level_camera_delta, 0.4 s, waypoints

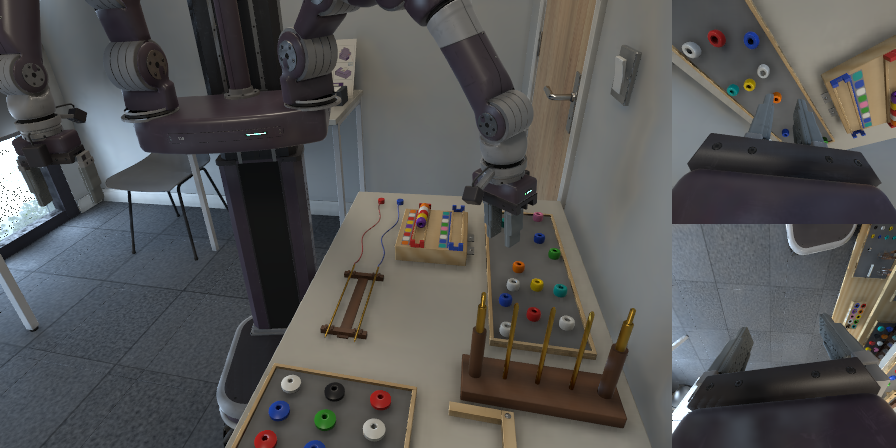R -534 316 739, 0 100 0, 100 0 -3, 94. L 269 415 662, 14 99 9, -51 -1 86, 30. Base. Camera 519, -4 49 87, 100 8 0

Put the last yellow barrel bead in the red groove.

R500500500500500500500 L535533455516533461500 B500500500
